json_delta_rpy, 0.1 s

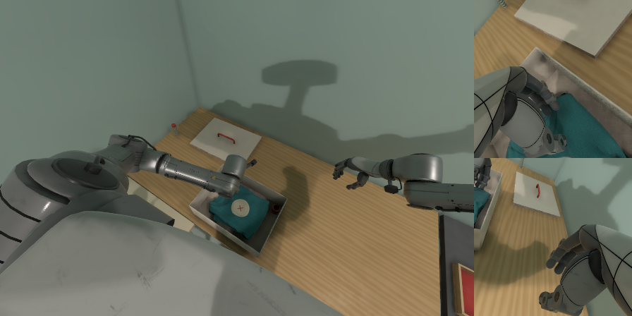R 605 -173 200, -9 5 -99, 50 86 0, 37, tips 14 24 134, 25 78 135, 6 78 135, -11 78 132. L 436 224 69, -11 -31 -94, -32 -89 33, 38, tips 14 -24 134, 25 -78 135, 6 -78 135, -11 -79 131. Base. Head 28 54. Camera 121 34 813, 52 28 -81, 47 -88 0

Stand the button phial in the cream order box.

{"right": {"grip": 0.37}, "left": {"position": {"x": 0.4, "y": 0.2, "z": 9.2}, "rotation": {"roll": 0.7, "pitch": -0.2, "yaw": 0.0}}}
